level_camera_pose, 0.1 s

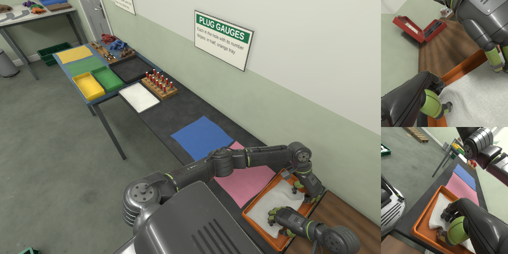R 319 770 161, -1 100 1, -64 -2 76, 26, tips 15 26 124, 21 68 125, 4 67 125, -13 68 122, -28 70 109. L 450 769 280, -1 100 0, -65 0 76, 27, tips 15 -26 124, 21 -67 125, 4 -68 125, -13 -68 122, -28 -70 109. Base. Camera 794, -1 75 66, 100 1 0
R580692290499600501436498576026t500500500i500500500m500500500r500500500l500500500 L612692320499600500435500576027t500500500i500500500m500500500r500500500l500500500 B500500500

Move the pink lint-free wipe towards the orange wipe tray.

R581692289 L613691319
